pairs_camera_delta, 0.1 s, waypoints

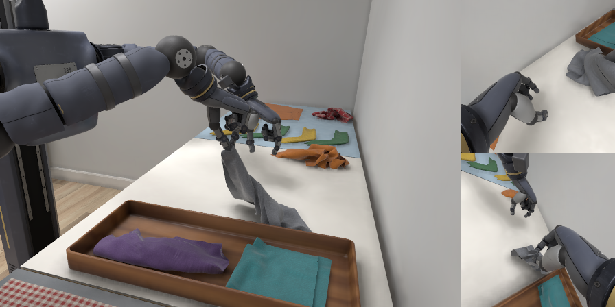R -3 -23 729, 7 91 41, 84 -28 47, 0, tips 14 39 123, 16 54 124, 7 45 63, -10 43 56, -22 42 51. L 89 -12 913, -5 98 17, -93 -11 34, 29, tips 15 -16 124, 15 -77 125, 6 -43 74, -10 -40 66, -21 -39 59. Base. Camera 401, 4 -94 -34

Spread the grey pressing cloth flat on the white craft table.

R: position x=-2 y=-8 z=-3 rotation rx=+0.5 ry=+1.3 rz=+0.1 thumb thumb_x=+2 thumb_y=+13 thumb_z=-5 index index_x=+2 index_y=-12 index_z=-5 middle middle_x=+0 middle_y=-1 middle_z=+1 ring ring_x=-1 ring_y=+0 ring_z=+0 little little_x=+0 little_y=+0 little_z=+0 | L: position x=+0 y=+0 z=+0 rotation rx=+0.1 ry=-0.5 rz=-0.5 grip=+1 thumb thumb_x=+0 thumb_y=+0 thumb_z=+0 index index_x=+0 index_y=+0 index_z=+0 middle middle_x=+0 middle_y=+0 middle_z=+0 ring ring_x=+0 ring_y=+0 ring_z=+0 little little_x=+0 little_y=+0 little_z=+1 | base forward=+0 left=+0 turn_left=-0.1
